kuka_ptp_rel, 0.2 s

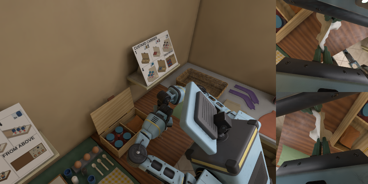R joints 129 18 -79 90 -81 100 121, 510 -37 183, -1 6 -100, 74 67 3, 6. L joints 135 22 -83 107 100 -93 40, 449 32 184, 9 -6 -99, -73 -68 -2, 9. Torso joints 337. Base. Camera 82 678 1141, 51 -57 -65, -74 -67 0

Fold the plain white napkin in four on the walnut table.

R: PTP_REL {A1 0.77, A2 0.12, A3 -0.02, A4 -0.88, A5 0.24, A6 0.20, A7 6.32}
R: GRIP(4.4)
L: PTP_REL {A1 -0.35, A2 0.52, A3 0.87, A4 -1.85, A5 -0.60, A6 -0.71, A7 -9.46}
L: GRIP(4.5)
